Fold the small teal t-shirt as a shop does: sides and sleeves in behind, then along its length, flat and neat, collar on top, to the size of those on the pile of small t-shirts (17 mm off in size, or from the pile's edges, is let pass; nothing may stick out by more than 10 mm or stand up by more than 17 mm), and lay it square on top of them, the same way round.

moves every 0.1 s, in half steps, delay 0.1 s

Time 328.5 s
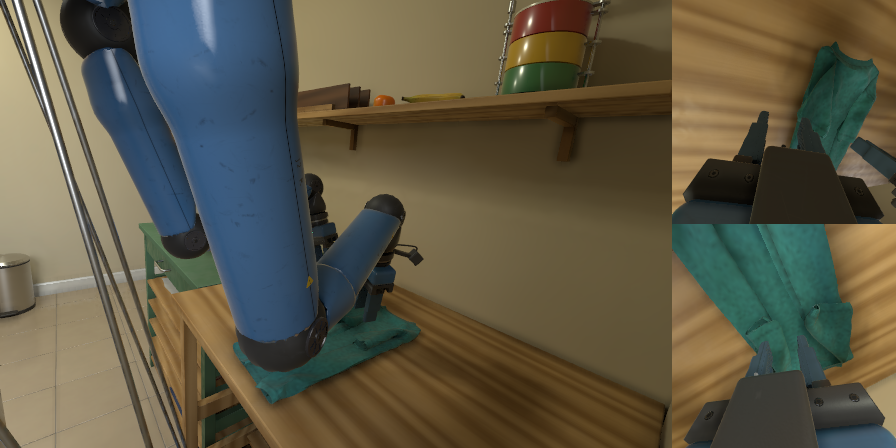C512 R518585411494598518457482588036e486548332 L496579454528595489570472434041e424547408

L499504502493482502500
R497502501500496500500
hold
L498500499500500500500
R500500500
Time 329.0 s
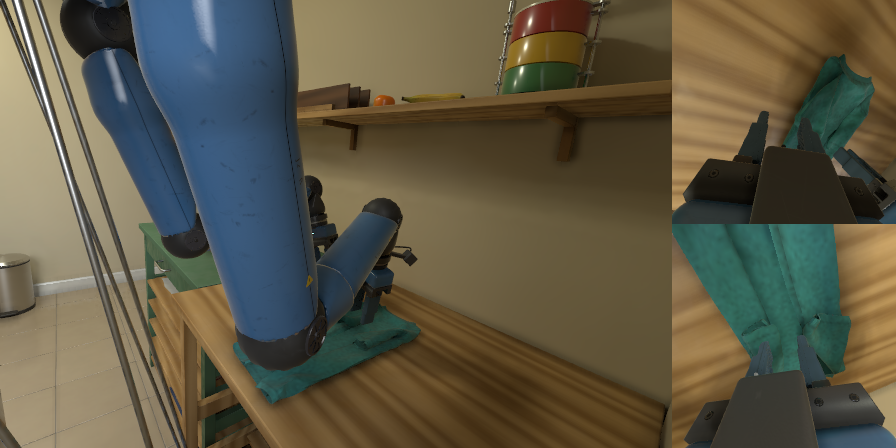C512 R517586412493598517449482584036e486548332 L496580454529595488577470444041e423547409

R497508501496500499500
R497518503492500499497
R497522503492500499500
R497522503492500499500
R497522503494502500500
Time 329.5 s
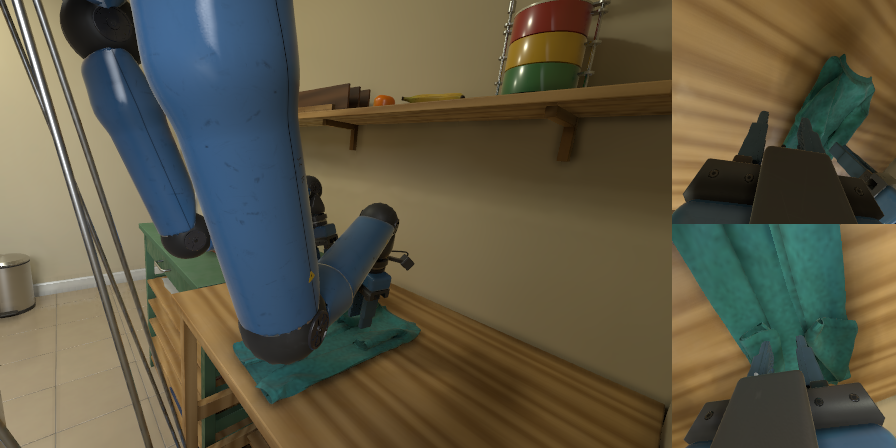C512 R516590412494599511448487585033e487547335 L496580454529595488577470444041e423547409

R497520501494502498500
R498520499494500498500
R500518500
R499518502498500499500
R500518500496500499500
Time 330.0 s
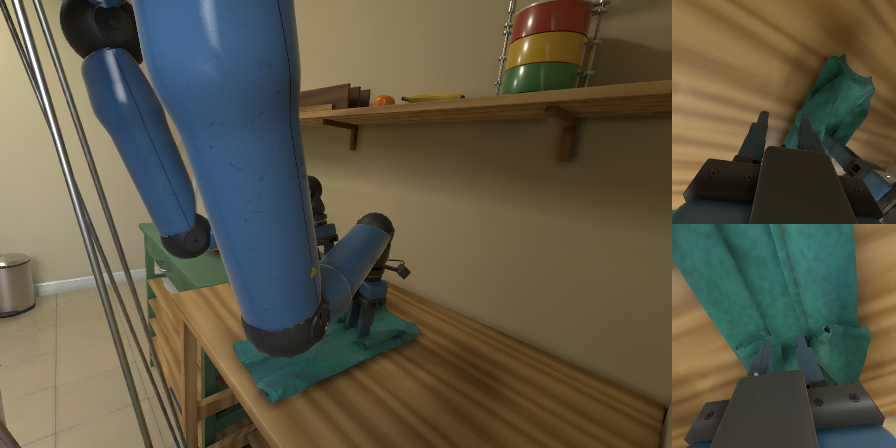C512 R516596413495600507449491586033e487547336 L496580454529595488577470444041e423547409

R500516500
R500514500498500499500
hold
hold
R500502500500500500492
hold
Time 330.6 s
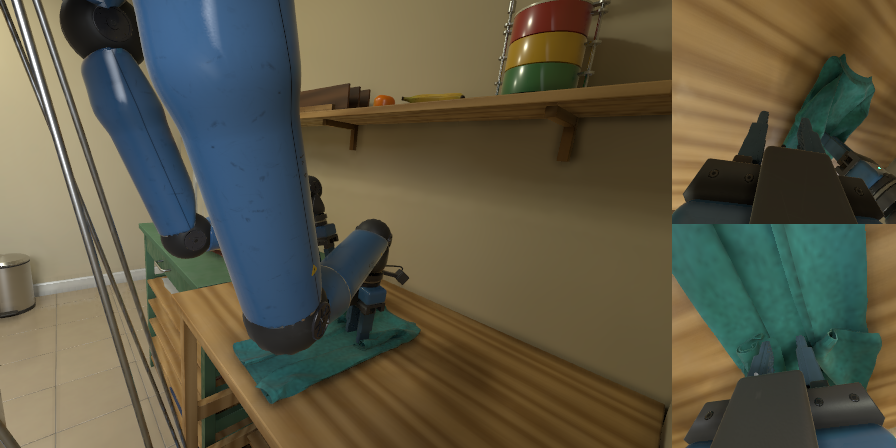C512 R516599413495600505449493586033e487546337 L496580454529595488577470444041e423547409

hold
hold
hold
hold
R498502499500500500493
R501502498
